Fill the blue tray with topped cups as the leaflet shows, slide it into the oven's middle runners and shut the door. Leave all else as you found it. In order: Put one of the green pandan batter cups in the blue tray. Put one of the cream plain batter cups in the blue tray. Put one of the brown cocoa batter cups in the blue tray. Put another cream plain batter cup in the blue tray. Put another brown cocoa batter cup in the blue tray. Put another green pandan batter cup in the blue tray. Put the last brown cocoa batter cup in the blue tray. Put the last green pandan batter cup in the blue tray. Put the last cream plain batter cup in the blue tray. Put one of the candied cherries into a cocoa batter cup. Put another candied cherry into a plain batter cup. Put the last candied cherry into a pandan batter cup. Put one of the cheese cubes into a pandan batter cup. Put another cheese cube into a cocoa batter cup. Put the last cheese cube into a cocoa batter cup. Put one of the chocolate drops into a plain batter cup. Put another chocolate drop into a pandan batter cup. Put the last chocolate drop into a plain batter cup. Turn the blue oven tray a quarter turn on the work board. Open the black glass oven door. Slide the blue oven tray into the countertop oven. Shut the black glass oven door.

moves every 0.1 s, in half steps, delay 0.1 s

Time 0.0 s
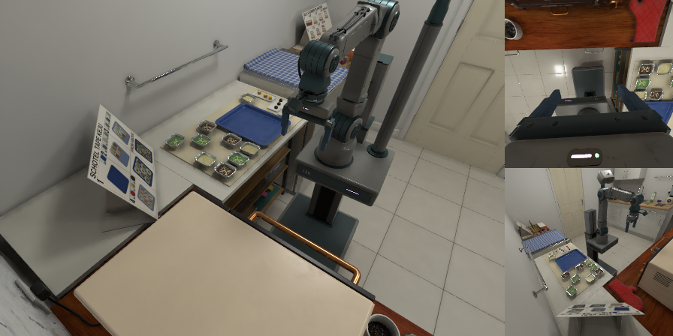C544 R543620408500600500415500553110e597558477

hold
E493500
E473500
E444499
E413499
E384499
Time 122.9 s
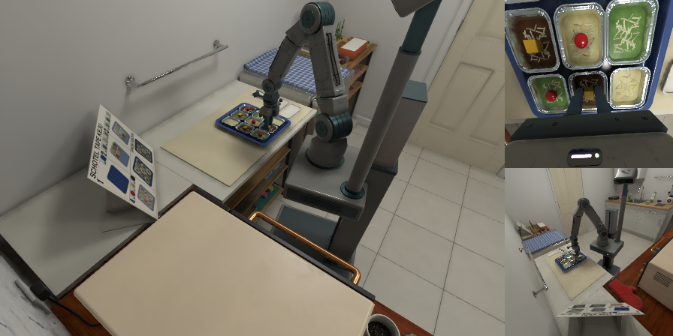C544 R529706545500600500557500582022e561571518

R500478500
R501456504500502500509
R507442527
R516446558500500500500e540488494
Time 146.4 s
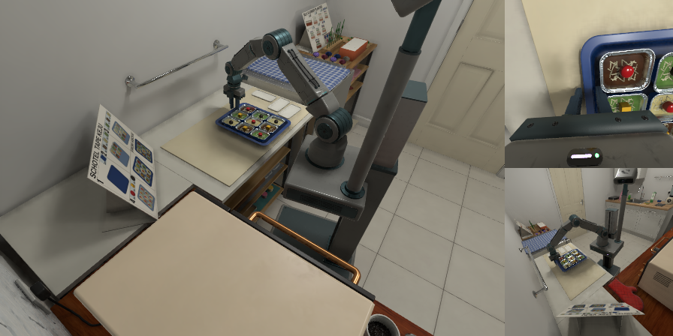C544 R485709588500600500582500443025e530599532

hold
R500500500500500500475
hold
hold
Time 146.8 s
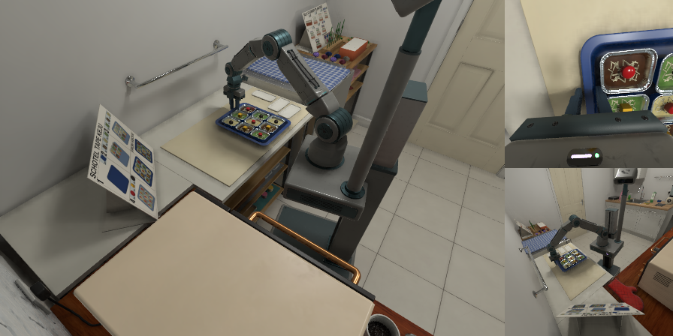C544 R485709588500600500582500442019e530600532

hold
hold
hold
R511500502501508502500
R525500504501518502500
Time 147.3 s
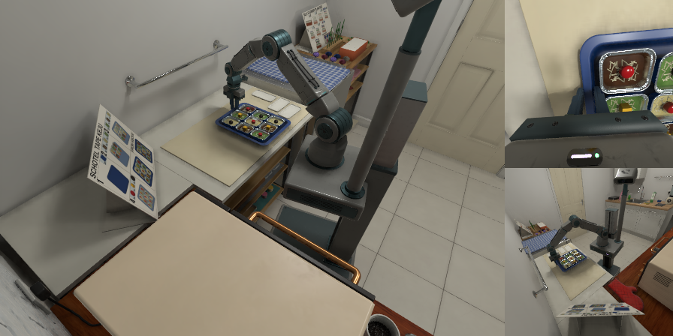C544 R485709588501600500581499441019e530600533

R542500505501530502500
R550500504501536502500
R554500503501538502500
R555500500501538502500e525478498
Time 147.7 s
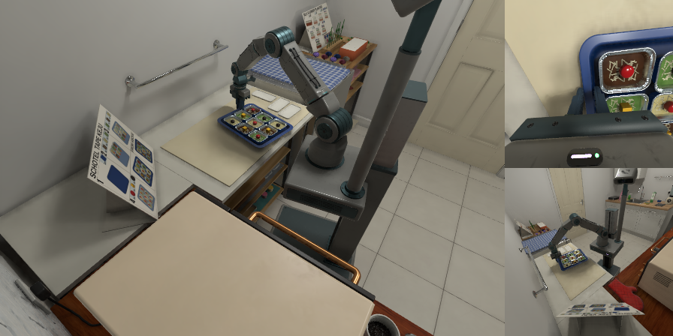C544 R495709589500600499565499424019e533596532

R557500495500538500500e524476496
R559500492502538499500
R558500490502538499500
R557500489502538499500
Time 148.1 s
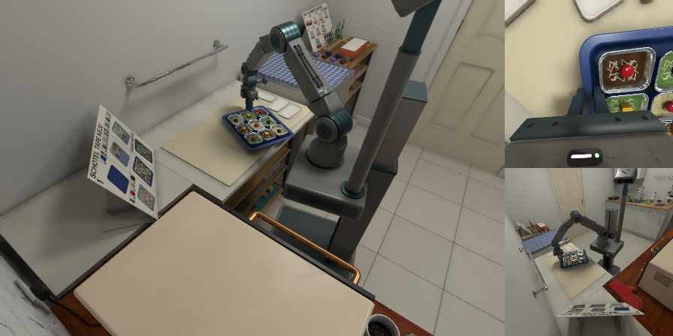C544 R507709588500600499542499409019e538591531

R558500484502538499500
R559500480502538499500
R560500477502536499500
R559500475502536499500
